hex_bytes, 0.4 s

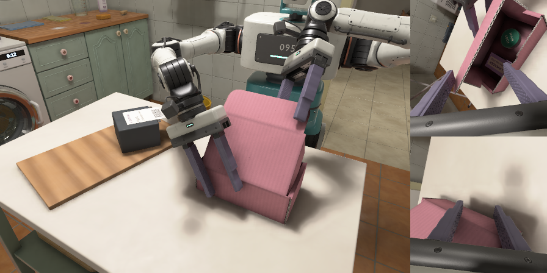R 45 415 452, 40 82 -42, -79 54 29, 60. L 186 294 545, -33 71 -62, -22 58 78, 95. Base. Camera 469, 1 53 85, 100 -2 0

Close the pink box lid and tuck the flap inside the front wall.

8008008008008008008827E981D97467D6FB7F6422800800800
